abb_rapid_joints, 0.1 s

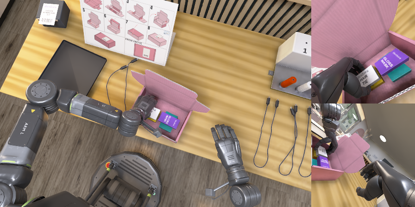R joints 19 58 -19 111 89 -31 -39, 499 -230 1023, 53 32 -78, 47 66 59, 36, tips 15 21 124, 21 72 126, 4 72 125, -12 73 122, -27 75 109. L joints 72 27 -91 107 35 -83 87, 473 51 906, 0 0 -100, -100 -5 0, 46, tips 15 -14 124, 21 -75 125, 4 -75 125, -13 -74 122, -28 -90 109. Torso joints 344. Base. Camera 333 -74 1823, 19 12 -97, 50 -86 -1
T_ROB_R: MoveAbsJ [19.1,58.4,-19.1,111.4,89.0,-31.4,-38.5], vmax, fine, tool0;
T_ROB_R: g_MoveTo 36.1;
T_ROB_R: Set_thumb [14.7,21.2,123.9];
T_ROB_R: Set_index [20.8,72.2,125.7];
T_ROB_R: Set_middle [4.0,72.4,125.4];
T_ROB_R: Set_ring [-12.3,73.1,121.6];
T_ROB_R: Set_little [-27.5,74.6,109.1];
T_ROB_L: MoveAbsJ [72.0,27.4,-90.7,106.9,34.6,-82.6,86.8], vmax, fine, tool0;
T_ROB_L: g_MoveTo 45.9;
T_ROB_L: Set_thumb [14.9,-14.3,124.4];
T_ROB_L: Set_index [21.4,-75.4,125.4];
T_ROB_L: Set_middle [3.9,-75.1,125.3];
T_ROB_L: Set_ring [-12.6,-73.9,122.0];
T_ROB_L: Set_little [-27.6,-90.3,108.8];
Set_torso [344.1];
Set_base [0.0,0.0,0.0];

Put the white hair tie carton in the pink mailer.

T_ROB_R: g_MoveTo 36.3;
T_ROB_R: Set_thumb [14.6,21.3,123.9];
T_ROB_R: Set_index [20.8,72.4,125.7];
T_ROB_R: Set_middle [4.0,71.6,125.5];
T_ROB_R: Set_ring [-12.3,72.4,121.7];
T_ROB_L: MoveAbsJ [72.0,27.3,-90.7,106.8,34.6,-82.6,86.8], vmax, fine, tool0;
T_ROB_L: g_MoveTo 31.4;
T_ROB_L: Set_thumb [14.4,-17.8,124.4];
T_ROB_L: Set_index [21.4,-73.8,125.4];
T_ROB_L: Set_middle [3.9,-74.0,124.6];
T_ROB_L: Set_ring [-12.4,-71.6,121.3];
T_ROB_L: Set_little [-27.5,-90.5,108.9];
Set_base [0.1,-0.2,0.0];
